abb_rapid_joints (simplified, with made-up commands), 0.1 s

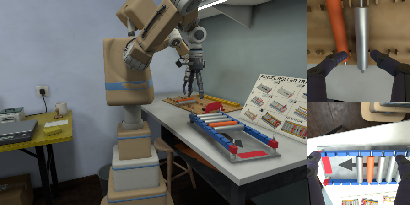R joints 149 43 -122 138 -66 34 91, 270 -277 245, 0 0 -100, 0 100 0, 126, tips 0 -74 146, 0 74 147. L joints 115 -14 138 88 41 29 -61, 440 381 94, -5 15 -99, 26 -95 -16, 39, tips 0 28 146, 0 -27 146. Torso joints 491. Base. Camera -37 -1136 428, 14 96 -24, 99 -15 -3
T_ROB_R: MoveAbsJ [148.8,43.0,-122.1,138.4,-66.4,33.8,91.0], v10, fine, tool0;
T_ROB_R: g_MoveTo 126.1;
T_ROB_R: Set_thumb [0.0,-74.4,146.1];
T_ROB_R: Set_index [0.0,73.7,146.7];
T_ROB_L: MoveAbsJ [114.7,-14.4,137.9,87.8,40.6,28.7,-60.8], v10, fine, tool0;
T_ROB_L: g_MoveTo 38.6;
T_ROB_L: Set_thumb [0.0,28.0,145.8];
T_ROB_L: Set_index [0.0,-27.2,146.1];
Set_torso [490.9];
Set_base [0.0,0.0,0.0];

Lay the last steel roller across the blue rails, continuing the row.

T_ROB_R: Set_index [0.0,73.6,146.8];
T_ROB_L: MoveAbsJ [114.2,-14.4,137.9,87.8,40.4,28.2,-60.8], v20, fine, tool0;
T_ROB_L: Set_thumb [0.0,27.6,145.8];
T_ROB_L: Set_index [0.0,-26.6,146.1];
Set_base [0.1,0.1,0.0];
